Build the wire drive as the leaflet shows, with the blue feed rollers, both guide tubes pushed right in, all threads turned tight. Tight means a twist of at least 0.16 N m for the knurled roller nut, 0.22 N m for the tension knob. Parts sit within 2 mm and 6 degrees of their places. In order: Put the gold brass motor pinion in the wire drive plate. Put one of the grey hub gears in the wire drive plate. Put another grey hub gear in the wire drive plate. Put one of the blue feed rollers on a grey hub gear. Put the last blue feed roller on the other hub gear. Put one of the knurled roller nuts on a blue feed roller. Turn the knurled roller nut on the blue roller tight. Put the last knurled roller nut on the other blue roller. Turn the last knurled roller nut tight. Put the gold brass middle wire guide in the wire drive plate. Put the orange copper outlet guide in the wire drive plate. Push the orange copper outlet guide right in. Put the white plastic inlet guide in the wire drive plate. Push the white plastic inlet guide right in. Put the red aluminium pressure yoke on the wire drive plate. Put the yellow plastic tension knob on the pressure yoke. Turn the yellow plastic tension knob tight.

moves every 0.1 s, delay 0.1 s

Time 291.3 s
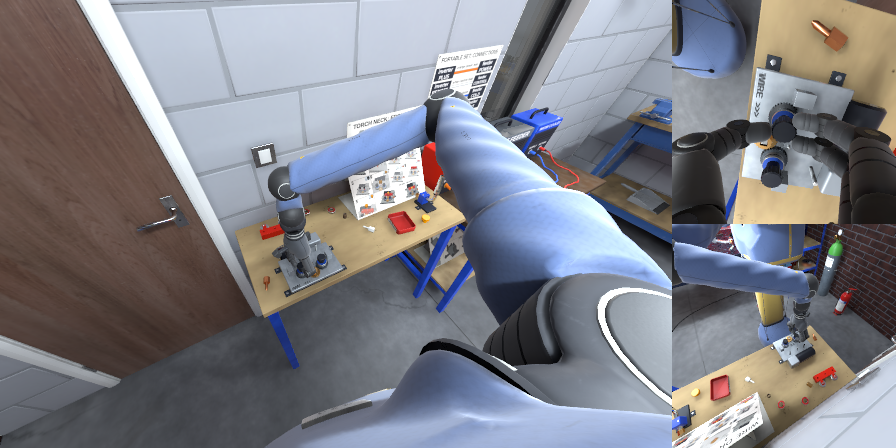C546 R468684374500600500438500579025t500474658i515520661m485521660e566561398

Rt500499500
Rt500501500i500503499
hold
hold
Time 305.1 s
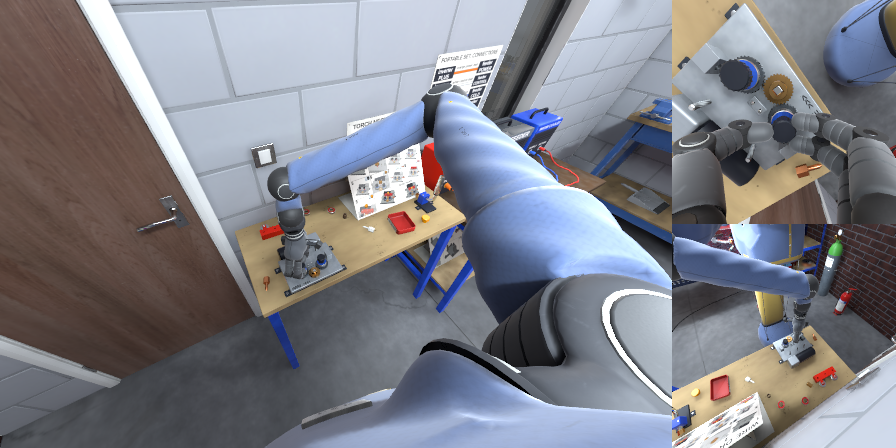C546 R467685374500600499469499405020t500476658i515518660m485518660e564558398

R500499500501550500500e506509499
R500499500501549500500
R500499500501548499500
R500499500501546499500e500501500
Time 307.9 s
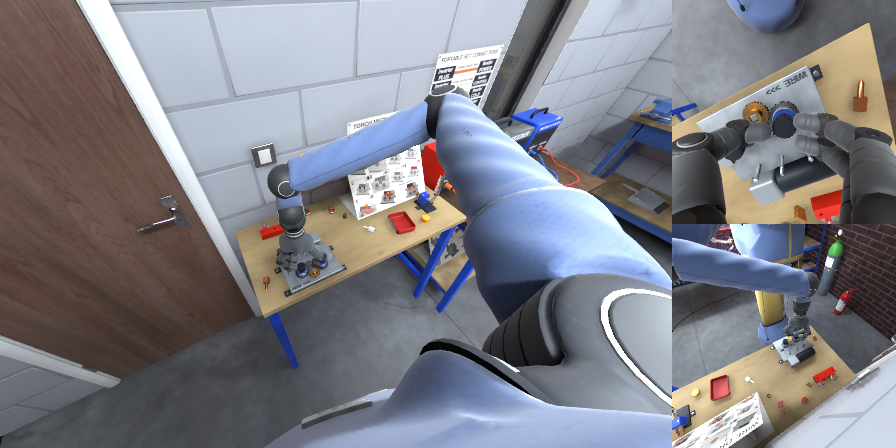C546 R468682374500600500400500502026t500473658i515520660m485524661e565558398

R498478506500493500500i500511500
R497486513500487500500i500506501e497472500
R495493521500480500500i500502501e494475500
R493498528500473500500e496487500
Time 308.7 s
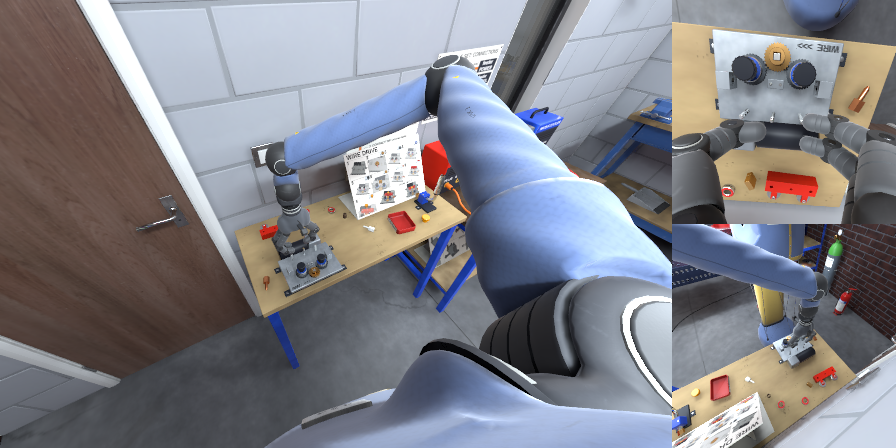C546 R464675393500600499418500443041t500467658i515531660m485530660e562544398

R492504538501462500500
R492506538501462500500
R491504539501462501500
R493505538501462500500e482493500
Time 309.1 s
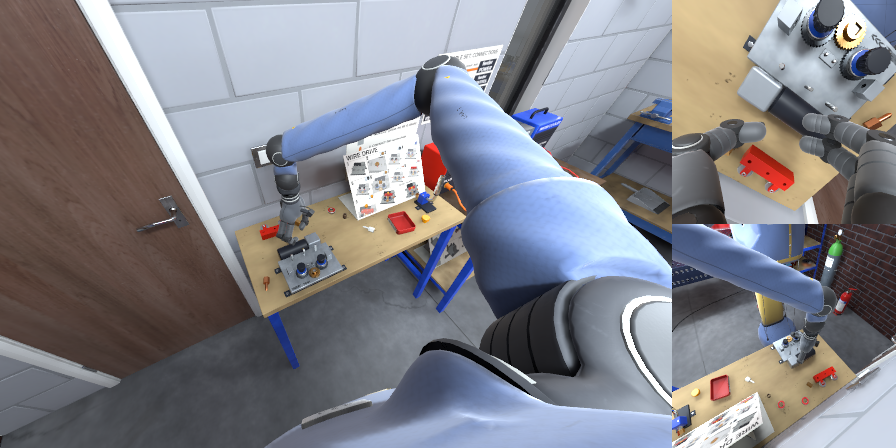C546 R460678410500600499460500408041t500467658i515531660m485530660e558544398

R492505538501462500500e478493500
R492504539501462500500e477495500
R492505538500463501500e477498500
R493506535501466501500e475498499
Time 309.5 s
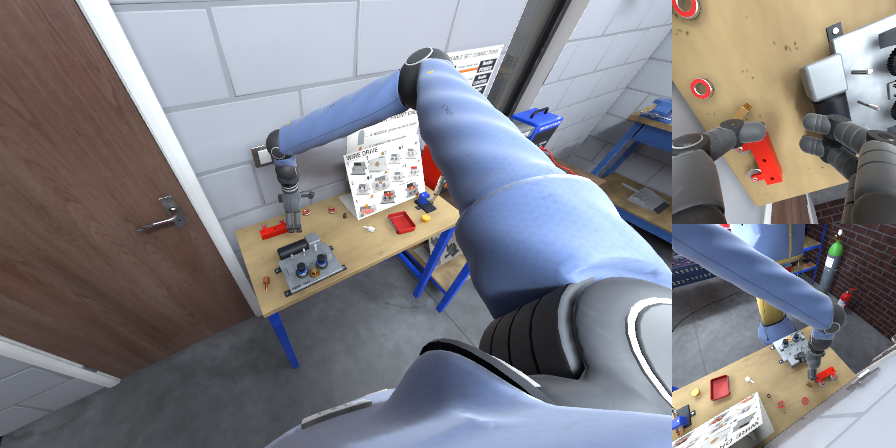C546 R457682429500600499522499402041t500467658i515531660m485530660e546541398

R494506531501470500500e481509500
R495507525501475500500e488520501
R497511518501481500500e491522501
R498513509501489500500e493517501
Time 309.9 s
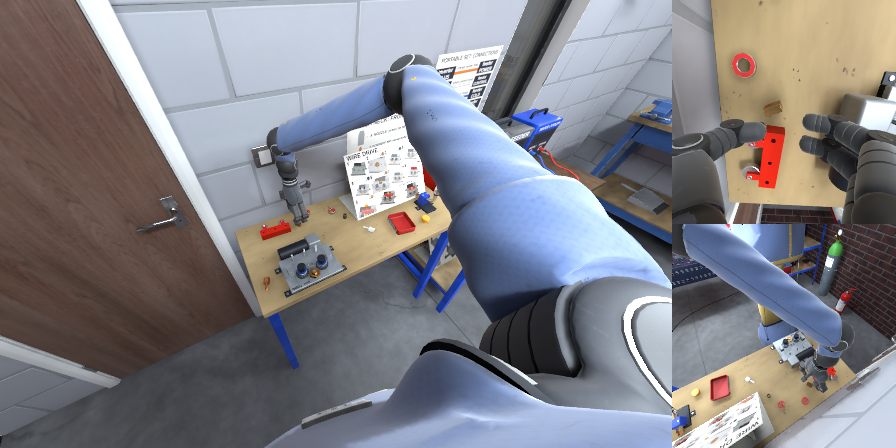C546 R455686441500600499556499417041t500467658i515531660m485530660e540545398

R499509502501496500500
R499504499
hold
hold
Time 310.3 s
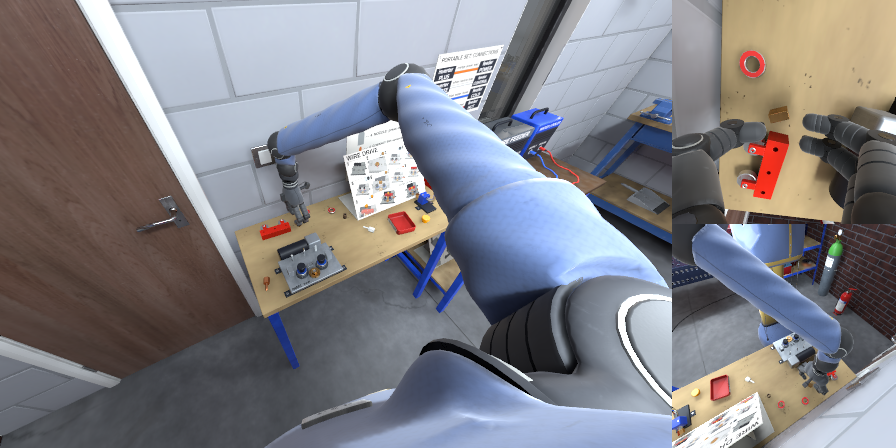C546 R455689442500600500559499420041t500467658i515531660m485530660e539548398

hold
R497505501
R494513502
R494519502
R497521501
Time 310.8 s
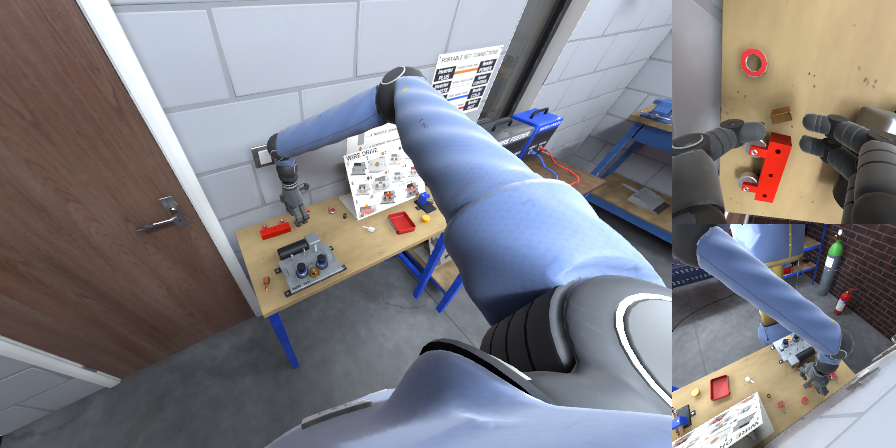C546 R453693443500600500559500420041t500467658i515531660m485530660e536552398

R499517500
R500511498t500505501i500496501m500495500
R500504498
Rt500505500i500495500m500495499
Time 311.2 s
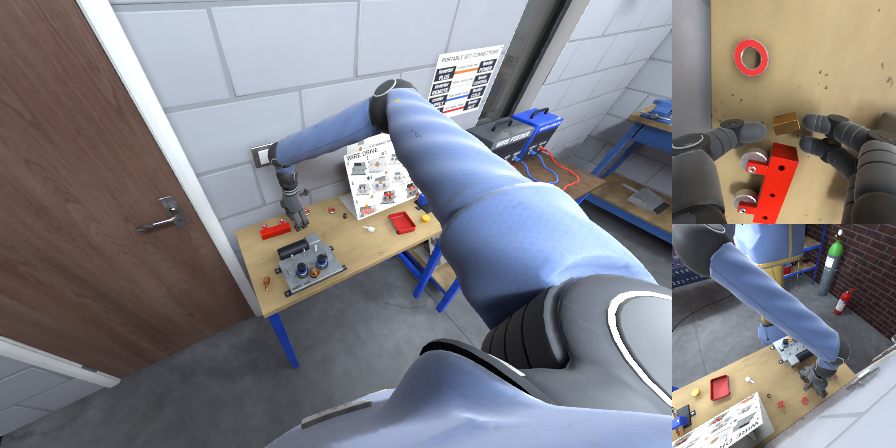C546 R453700443500600500559499419039t500468658i515530660m485529660e535555397

R499498499t500503500i500495500m500495500
Rt500502500i500495500m500495500
Rt500502500i500495500m500495500
Rt500503500i500501500m500495500
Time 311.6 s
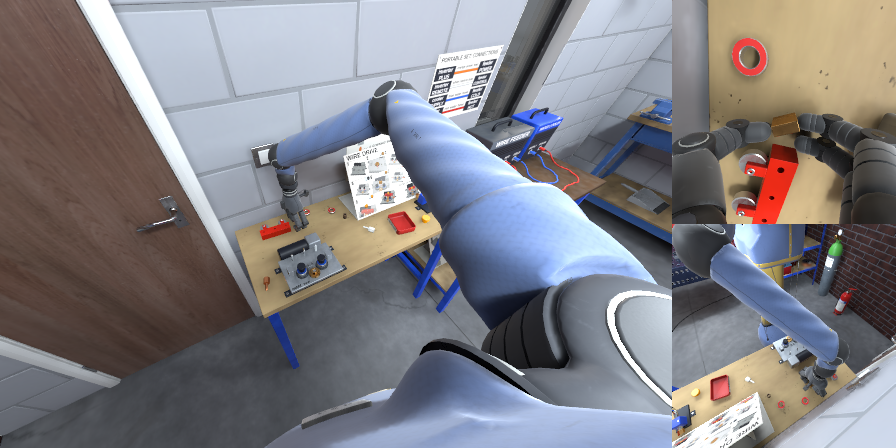C546 R453700443500600500559500419027t500474659i515524660m485522660e535556398

Rt500504500i500502500m500495500
Rt500499500m500495500
Rm500495500
Rm500495500
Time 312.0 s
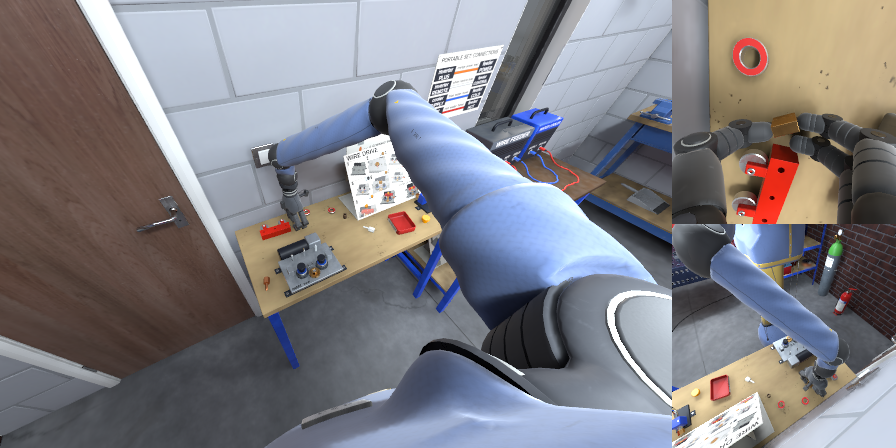C546 R453700443500600500559500419023t500475659i515525660m485516660e535556398

Rm500495500
Rm500495500
Rm500495500
Rt500502500i500499500m500498500
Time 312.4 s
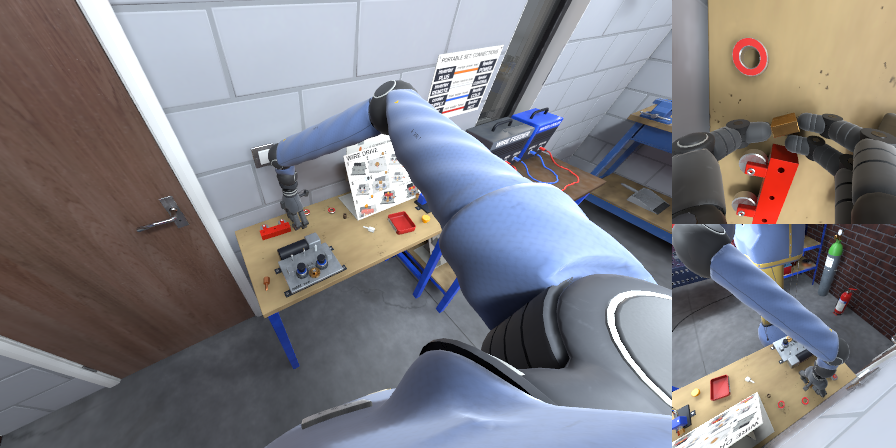C546 R453700443500600500559500419022t500473659i515525660m485511660e535556398

Rt500505499i500497499m500499499
Rt500505500i500496500m500498500
Rt500506500i500498500
Rt500502499i500498499m500499500
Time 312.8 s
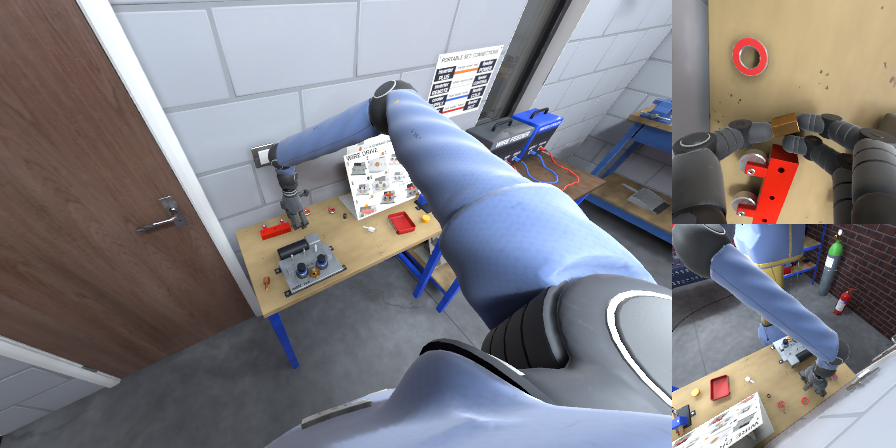C546 R453700443500600500559500419017t500477659i515524661m485508660e535556398

Rt500504497i500496497m500498498
Rt500505497i500494497m500497498
Rt500505497m500497498
Rt500506498i500493498m500497499
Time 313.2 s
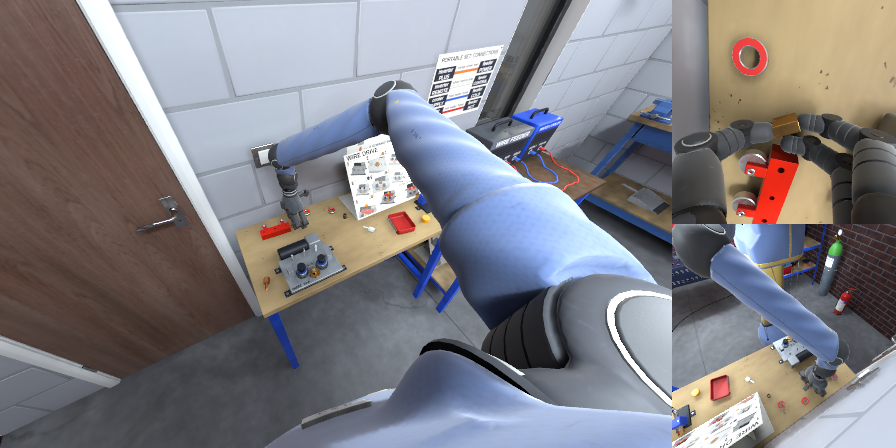C546 R453700443500600500559500419015t500478658i515524660m485506659e535556398

hold
Ri500492498m500498500
R500497499t500506497i500491497
R500491499
R500484499
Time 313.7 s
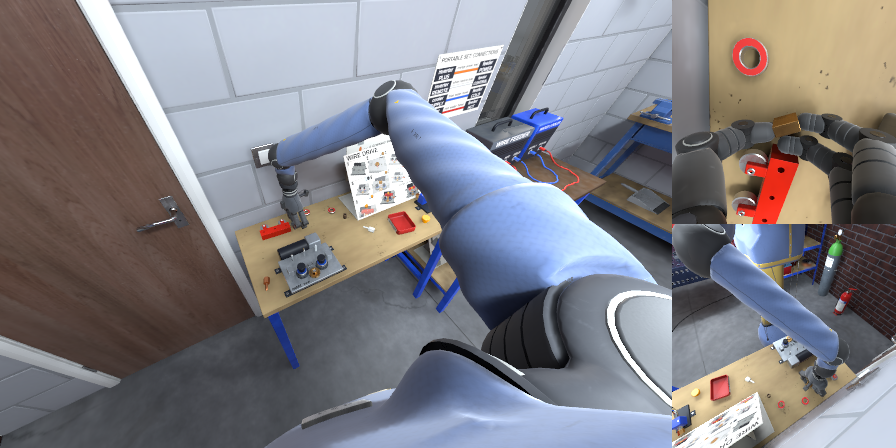C546 R453700443500600500559500419013t500479659i515524661m485503658e535555398

R504479498500497500500
R509480497500494500500
R518486499500488500500
R527493501500482500500e524499502
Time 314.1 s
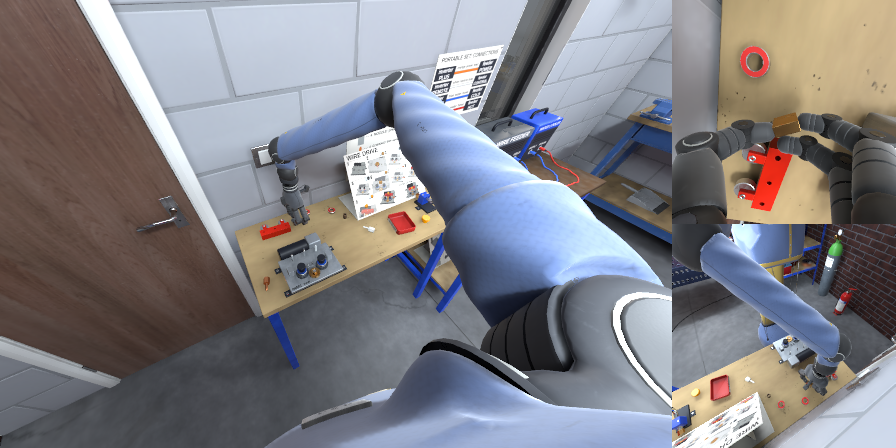C546 R454693443500600500563500422013t500479659i515524661m485503658e538551398

R533498501500477500500e527501501
R536499501499476500500e527497501
R531500501499479500500e520497500
R523504500500484500500e516505500
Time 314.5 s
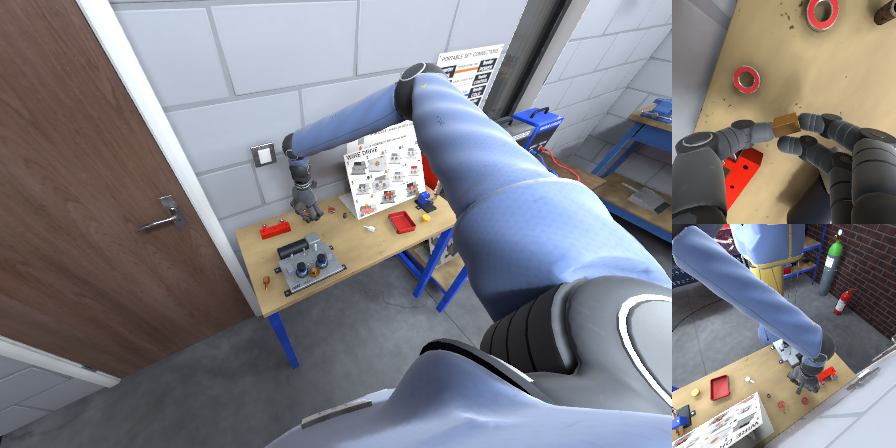C546 R467692444500600500584500445013t500479659i515524661m485503658e550547398

R513511498500490499500e510519501
R505512499
R501511499500499500500
R500508499
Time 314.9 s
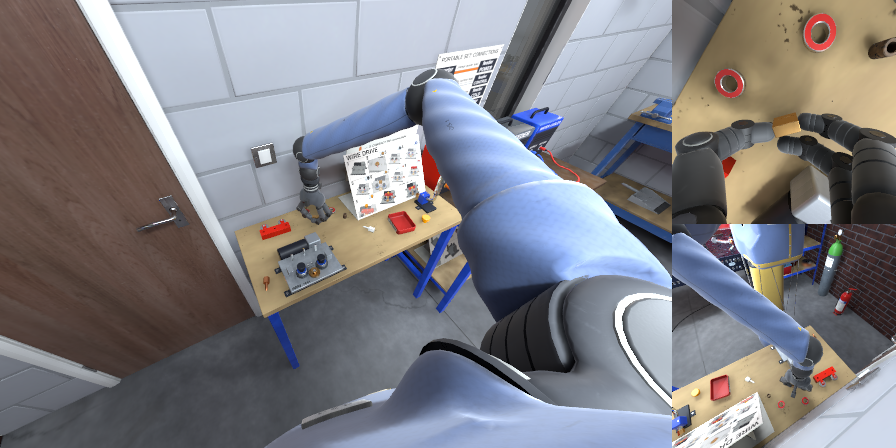C546 R474696444500600500591500459013t500479659i515524661m485503658e555551398

R500504499
R500503499
hold
R500500498
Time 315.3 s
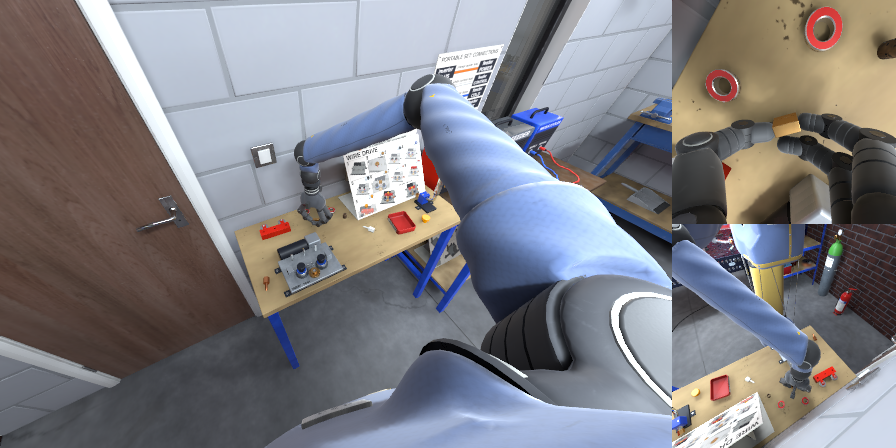C546 R474699444500600500592500460013t500479659i515524661m485503658e555553398

hold
hold
R499498499
hold
hold
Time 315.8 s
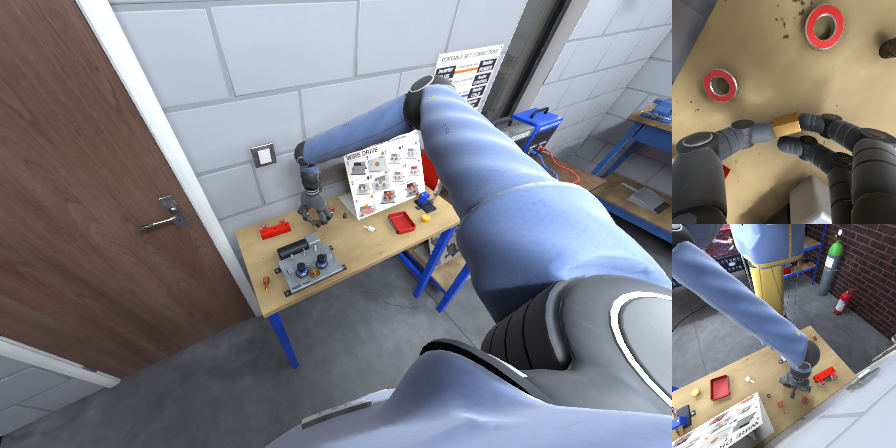C546 R474699444500600500591500460013t500479659i515524661m485503658e555554398

hold
Rt500503499i500495499
Rt500500501i500499500
Rt500498500i500501500m500502500
Rt500497500i500503500m500503500
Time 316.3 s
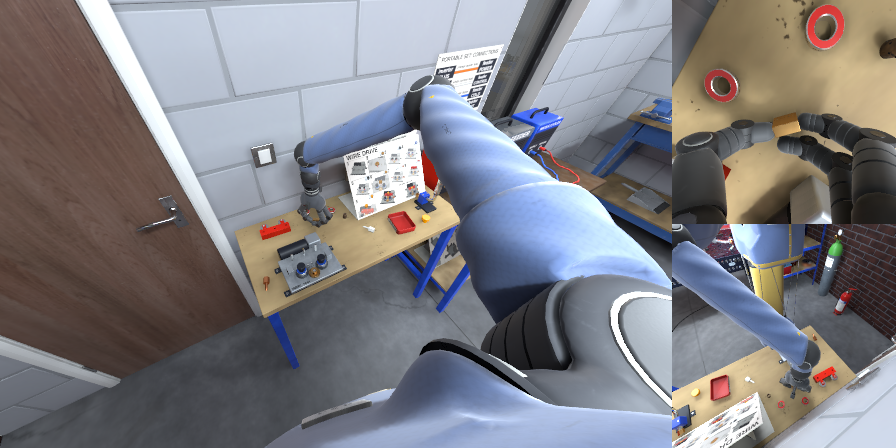C546 R474699444500600500591500460013t500478660i515525661m485503658e555553398

Rt500496499i500504499m500505500
Rt500493499i500508499m500513501
Rt500491500i500510502m500518501
Rt500494500i500506500m500519502
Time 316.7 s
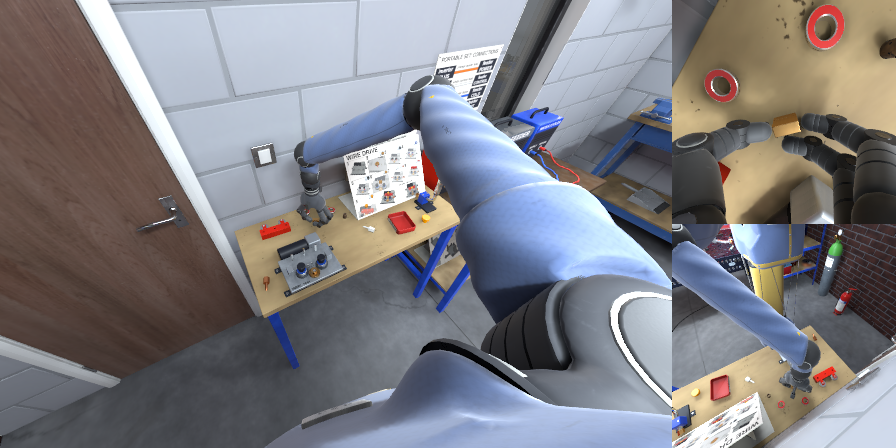C546 R474699444500600500591500460026t500472659i515531660m485511658e555554398

Ri500500499m500516501
Ri500496498m500510501
hold
hold
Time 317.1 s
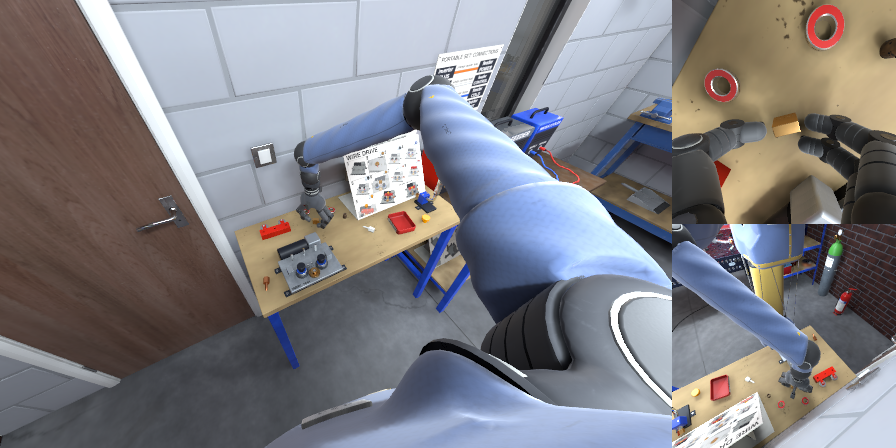C546 R474699444500600500591500460041t500468659i515532660m485530660e555554398

hold
Ri500499500
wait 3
R500497499
R500493499
R500485498
R500479498500501500500t500506500i500495500m500495500
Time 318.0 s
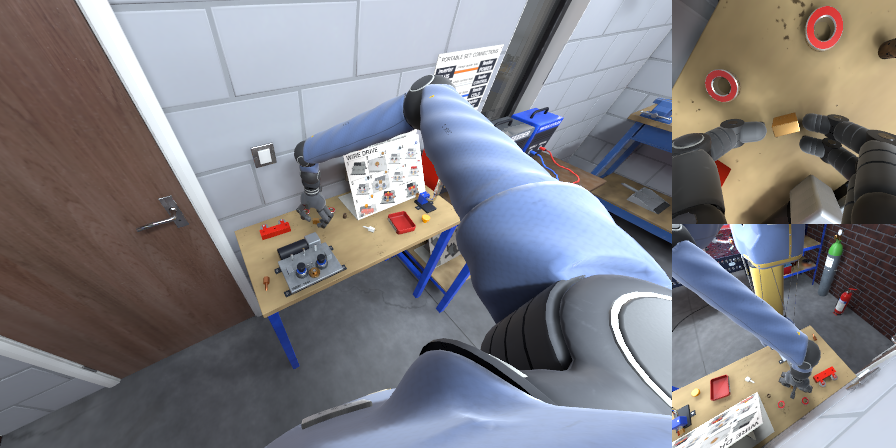C546 R474699444500600500591500460041t500468659i515531660m485530660e555553398

R499476499500504500500
R499481499500511500500i500495500m500495500
R500489500500519499500t500503500i500496500m500496500
R500494500500526499500t500497500i500500501m500500501
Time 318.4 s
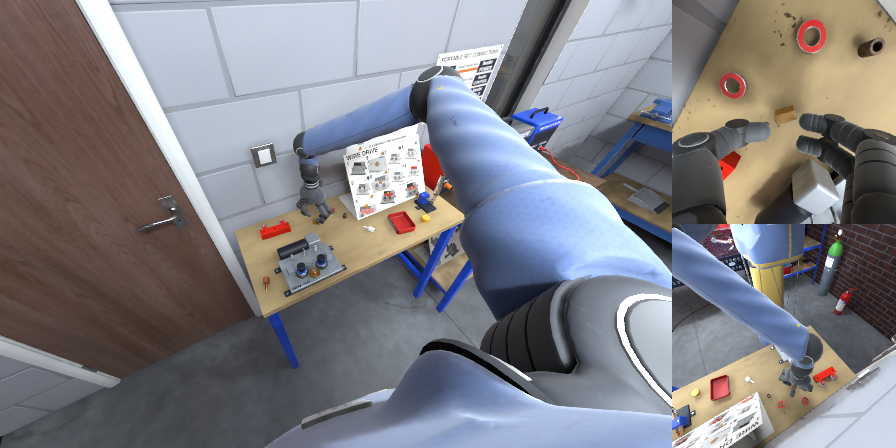C546 R474690444499600500588501453031t500473659i515526660m485526660e558549398

R501496500500532500500t500500499i500499500m500499500
R501496500500536500500t500501500i500499500m500499500
R501496501500538500500t500502499i500498499m500498499e502512500
R500496500501537500500t500502500i500499500m500499500
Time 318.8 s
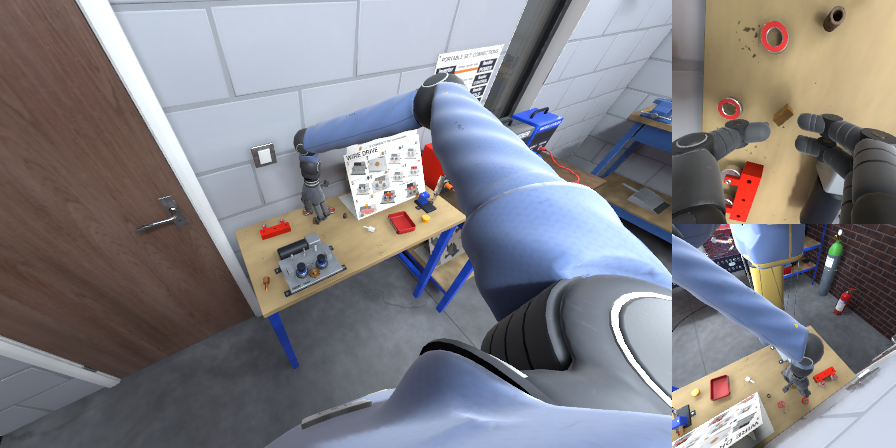C546 R475689445500600500558500419029t500473658i515525660m485524660e561553398

R500497500501535500500t500502499i500498499m500498499
R500497500500531500500t500501500i500500501m500500501
R500497500500526499500
R500500500500519499500
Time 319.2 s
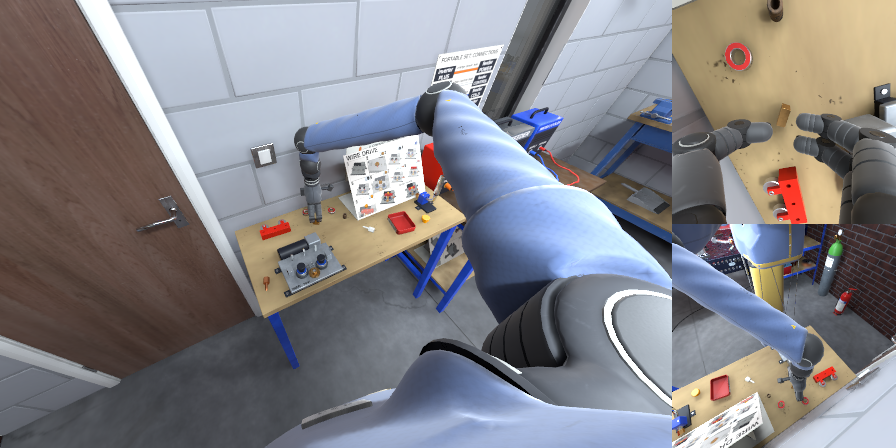C546 R475688446499600500511500401026t500475658i515523660m485523660e563557398

R500502499500512500500
R500502499500507500500i500500499m500500499
hold
R499499498
